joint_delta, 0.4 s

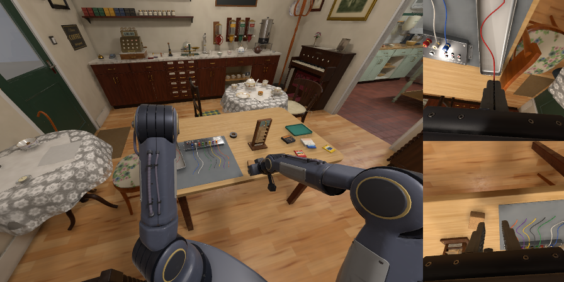R joints -29 46 -4 93 -15 21 -6, 545 61 858, 37 34 -87, -67 74 1, 29. L joints -3 31 -52 85 5 32 10, 503 569 915, 32 38 -87, -78 63 0, 0. Torso joints 435. Camera 47 41 1457, 66 36 -66, 47 -88 0

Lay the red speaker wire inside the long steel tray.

R500500500500500500500500 L673630605325572562449502
